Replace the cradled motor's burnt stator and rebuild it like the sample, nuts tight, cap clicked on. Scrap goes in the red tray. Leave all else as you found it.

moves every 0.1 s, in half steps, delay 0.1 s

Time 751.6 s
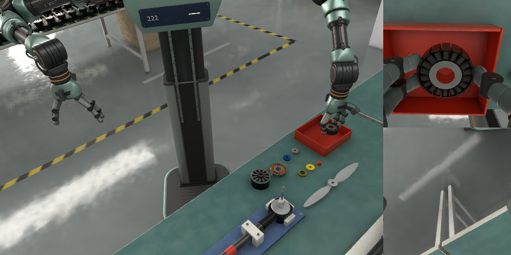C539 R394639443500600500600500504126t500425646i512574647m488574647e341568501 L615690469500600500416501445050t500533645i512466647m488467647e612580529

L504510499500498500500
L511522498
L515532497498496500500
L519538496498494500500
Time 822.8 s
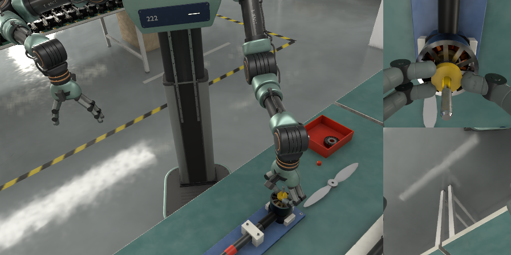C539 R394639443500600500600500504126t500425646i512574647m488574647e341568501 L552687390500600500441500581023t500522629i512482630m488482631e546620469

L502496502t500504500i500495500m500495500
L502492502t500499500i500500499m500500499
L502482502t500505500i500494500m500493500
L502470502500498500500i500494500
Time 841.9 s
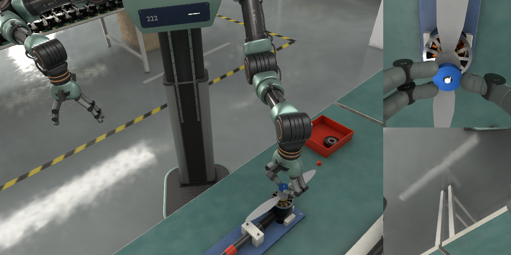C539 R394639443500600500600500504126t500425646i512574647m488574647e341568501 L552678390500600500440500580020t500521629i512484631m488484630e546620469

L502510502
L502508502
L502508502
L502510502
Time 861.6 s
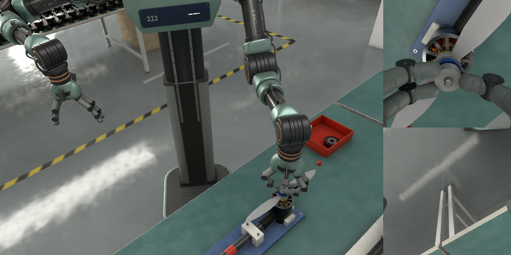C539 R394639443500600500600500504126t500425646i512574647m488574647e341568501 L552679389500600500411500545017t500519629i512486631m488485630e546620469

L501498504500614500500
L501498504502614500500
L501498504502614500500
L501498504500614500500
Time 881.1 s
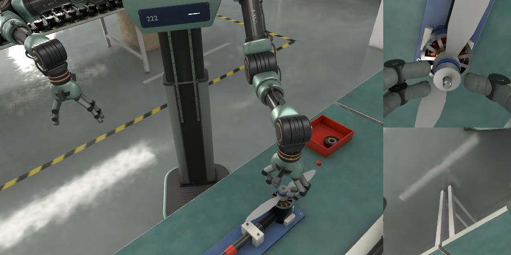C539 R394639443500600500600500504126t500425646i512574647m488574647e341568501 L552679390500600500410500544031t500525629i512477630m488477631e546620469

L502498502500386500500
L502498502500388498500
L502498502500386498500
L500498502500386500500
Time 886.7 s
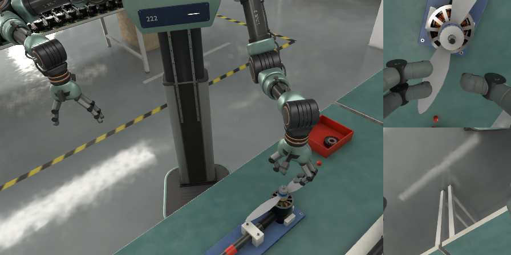C539 R394639443500600500600500504126t500425646i512574647m488574647e341568501 L561672400500600500422500562023t500520629i512480630m488479630e556625481

L575520581502512500500t500502500i500502500m500501500
L573524581502512500500t500495498i500507498m500506499
L569530578500510500500t500504503i500498502m500498502
L569534578500510502500m500499502
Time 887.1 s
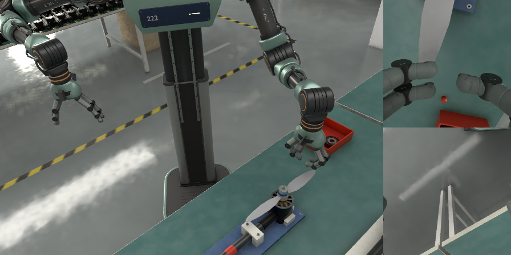C539 R394639443500600500600500504126t500425646i512574647m488574647e341568501 L576676417500600500427500568016t500517627i512484629m488483629e573624498

L568540576500510502500
L566548575500510500500m500499501
L562558573500510500500
L559564566500510500500
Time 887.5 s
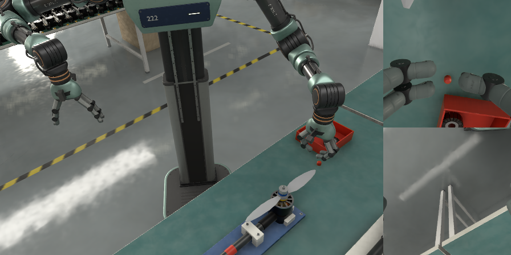C539 R394639443500600500600500504126t500425646i512574647m488574647e341568501 L588684430500600500431500573021t500520630i512482630m488481631e583619509

L548572551500510500500
L535576538500510500500
L517562524500510500500
L506540511498508500500
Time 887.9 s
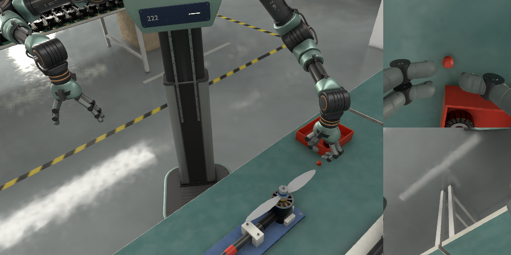C539 R394638443500600500600500504126t500425646i512574647m488574647e341568501 L599701442499600500438499578022t500520630i512482631m488481631e586618516

L501518504
hold
hold
hold
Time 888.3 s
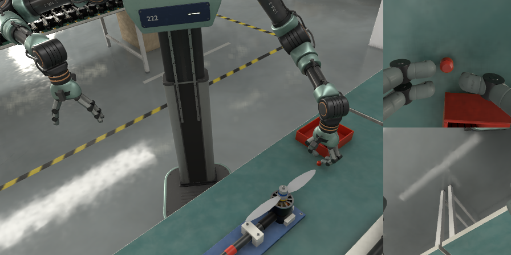C539 R394639443500600500600500504126t500425646i512574647m488574647e341568501 L600705443500600500440500580022t500520630i512482631m488481631e585618516

L498512502
L498526502502502498500
L498532502502506498500
L498530502500508500500t500495500i500504500m500504500
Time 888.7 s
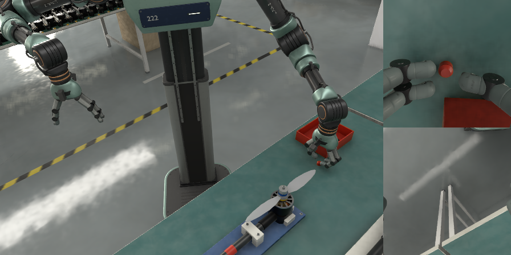C539 R394639443500600500600500504126t500425646i512574647m488574647e341568501 L600709443500600501441500581022t500520630i512482631m488481631e583620515

L500518502t500494500i500505500m500505500
L500506502i500505500m500505500
L502498502500498500500t500496500i500505500m500505500
Li500505500m500505500
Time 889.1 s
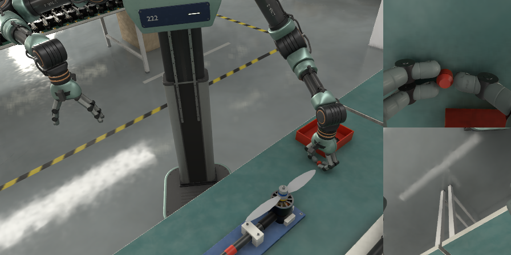C539 R394639443500600500600500504126t500425646i512574647m488574647e341568501 L599712443500600501443499582011t500514630i512487631m488486631e581621513

L500498502500496500500t500497500i500505500m500505500
Lt500502500i500502500m500505500
Lt500500499i500501499m500501499
L502500502500498500500t500498497i500501498m500501498
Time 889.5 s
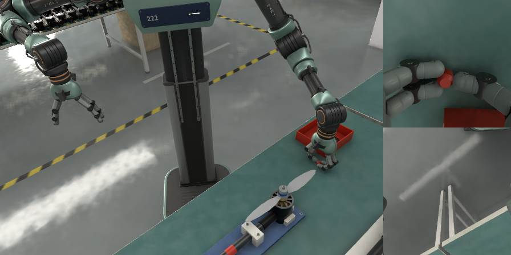C539 R394639443500600500600500504126t500425646i512574647m488574647e341568501 L599712443500600501441499581008t500514630i512489631m488489632e581621513

Lt500497498i500501499
L500498500498498500500t500497499m500501499
Li500502500
hold
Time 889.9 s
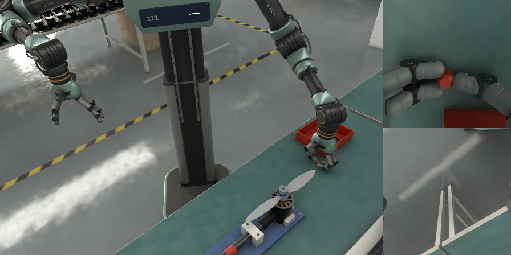C539 R394639443500600500600500504126t500425646i512574647m488574647e341568501 L599712443500600500440500580007t500513629i512489630m488489630e581621513

hold
L502486502i500502499m500502499
L500470500
L493446494
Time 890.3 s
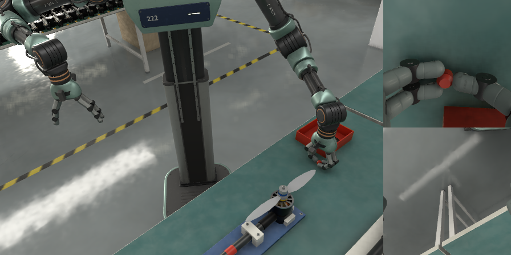C539 R394639443500600500600500504126t500425646i512574647m488574647e341568501 L600709443500600500440500580007t500513629i512489631m488489630e582620514

L485428486
L473420472
L462420459t500497499i500503498
L452424449
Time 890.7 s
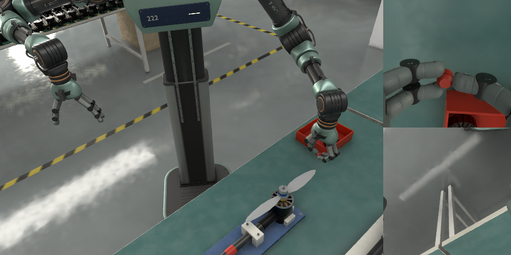C539 R394638443500600500600500504126t500425646i512574647m488574647e341568501 L594694437500600500440500580007t500513629i512489631m488489630e585618514

L447432444
L444438439
L442444436
L441450434
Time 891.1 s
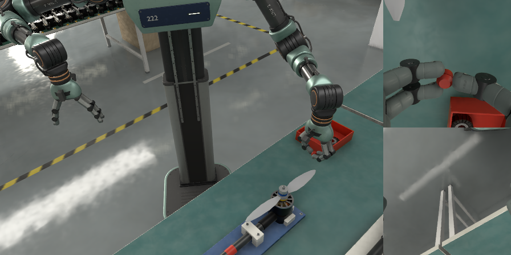C539 R394639443500600500600500504126t500425646i512574647m488574647e341568501 L584682426500600500440500580007t500513629i512489631m488489630e580621507

L440456436
L437460433
L437464431
L434468428500502500500
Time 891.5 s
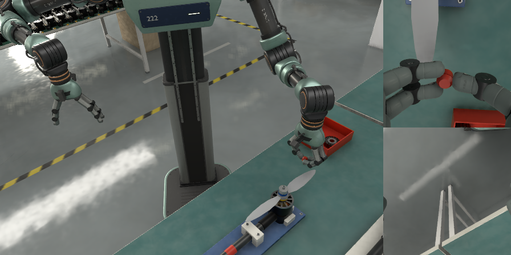C539 R394639443500600500600500504126t500425646i512574647m488574647e341568501 L569672410500600500440500580007t500513629i512489631m488489630e564625488

L434472428
L437484431
L439494434
L453510451
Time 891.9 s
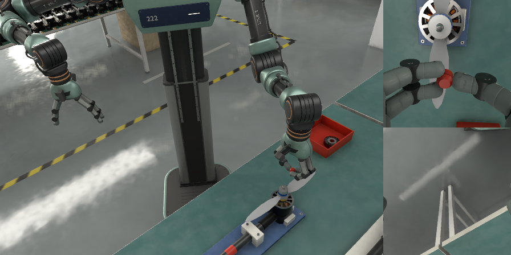C539 R394639443500600500600500504126t500425646i512574647m488574647e341568501 L557669396500600500441500581007t500513629i512489631m488489630e553623476

L468520467
L488524487
L498518498
L503510503
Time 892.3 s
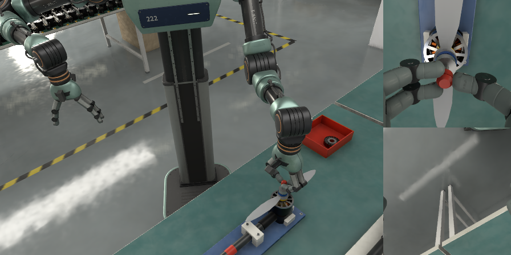C539 R394639443500600500600500504126t500425646i512574647m488574647e341568501 L551673390500600500441500581007t500513629i512489631m488489630e546620469

hold
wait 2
L502500502
L502504502
L502506502
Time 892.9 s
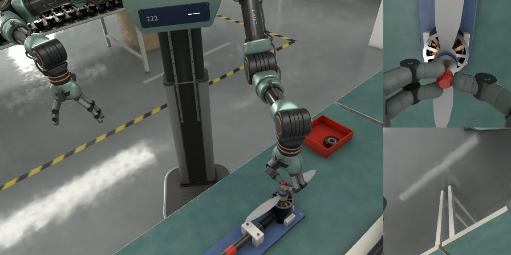C539 R394639443500600500600500504126t500425646i512574647m488574647e341568501 L551674390500600500441500581007t500513629i512489631m488489630e546620469

L502508502
L501508504
L501506504
L500504502
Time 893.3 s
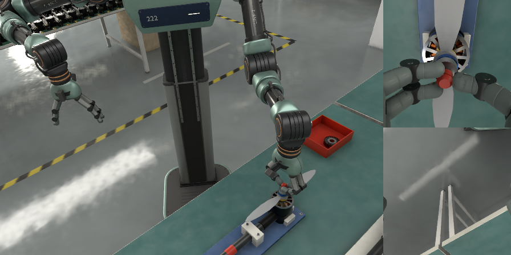C539 R394639443500600500600500504126t500425646i512574647m488574647e341568501 L551676390500600500441500581007t500513629i512489631m488489630e546621470

hold
hold
hold
Lt500499500i500502499m500501500
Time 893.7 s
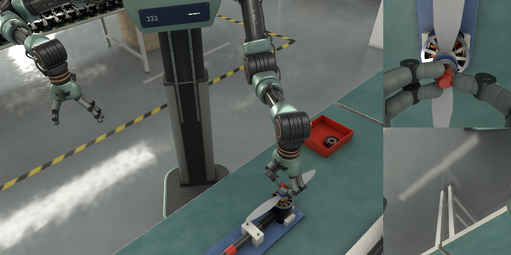C539 R394639443500600500600500504126t500425646i512574647m488574647e341568501 L551677390500600500441500581007t500513629i512489630m488489630e546620469

Lt500501500i500501500m500501500
Lt500502500i500498500m500498500
Lt500503500i500497500m500497500
Lt500504500i500495500m500495500
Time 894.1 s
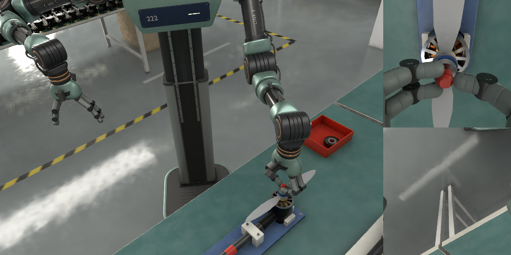C539 R394639443500600500600500504126t500425646i512574647m488574647e341568501 L551676390500600500441500581009t500515630i512489631m488488631e546620469

Lt500507500i500490500m500491500
Lt500514501i500483500m500483500
Lt500518504i500478507m500478507
Lt500520512i500475516m500475516
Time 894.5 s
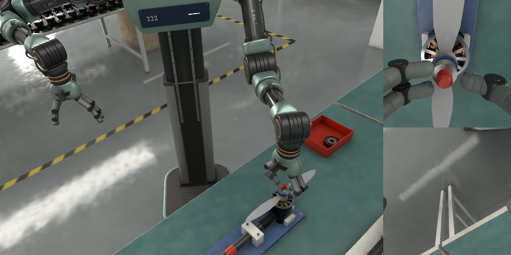C539 R394639443500600500600500504126t500425646i512574647m488574647e341568501 L551677390500600500441500581030t500524630i512477631m488477631e546620469

Lt500527514i500474514m500474514
Lt500521511
Li500490502
Li500496501m500496501
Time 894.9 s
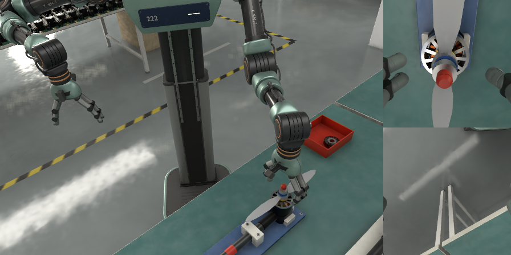C539 R394639443500600500600500504126t500425646i512574647m488574647e341568501 L551677390500600500441500581086t500552645i512449646m488449646e546620469

hold
hold
hold
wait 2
L502508502
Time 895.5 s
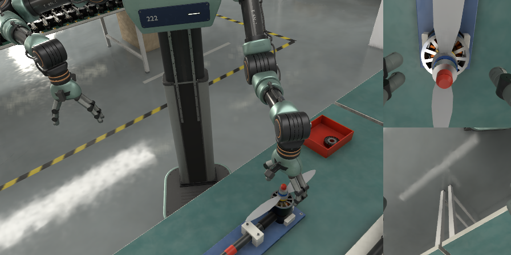C539 R394639443500600500600500504126t500425646i512574647m488574647e341568501 L551677390500600500441500581091t500555645i512446647m488446647e546620469

L503520503
L504538501
L504552501
L502560500
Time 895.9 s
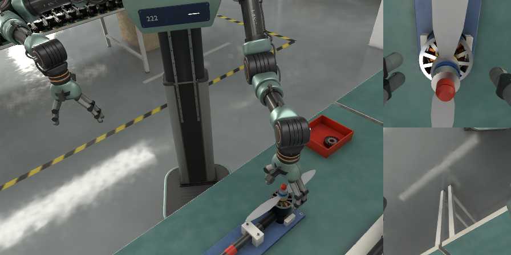C539 R394639443500600500600500504126t500425646i512574647m488574647e341568501 L552684390500600500441500581091t500555645i512446647m488446647e546620469

L502558502
L502544502
L502528502
L502512502
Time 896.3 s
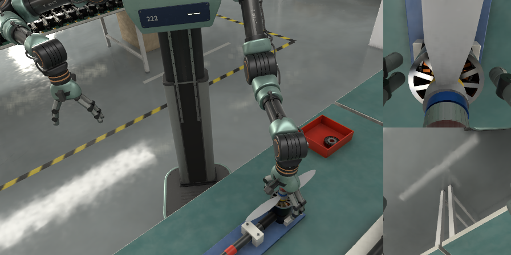C539 R394639443500600500600500504126t500425646i512574647m488574647e341568501 L552694390500600500441500581091t500555645i512446647m488446647e545619468

hold
hold
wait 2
L502502500
L502506500
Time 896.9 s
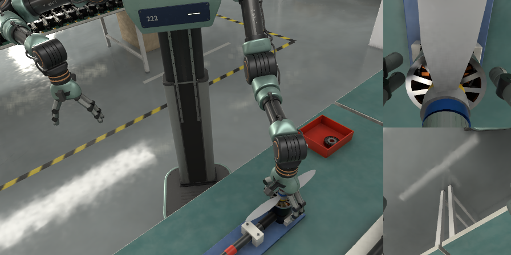C539 R394639443500600500600500504126t500425646i512574647m488574647e341568501 L552695390500600500441500581091t500555645i512446647m488446647e545619468

L500508502
L499512504
L501516504
L501518504
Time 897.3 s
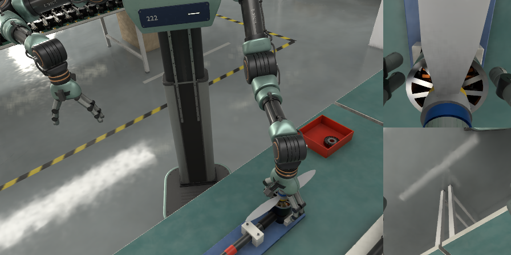C539 R394639443500600500600500504126t500425646i512574647m488574647e341568501 L552695389500600499441501581091t500555645i512446647m488446647e545619467

L501522504
L501526506
L501528506
L501532506
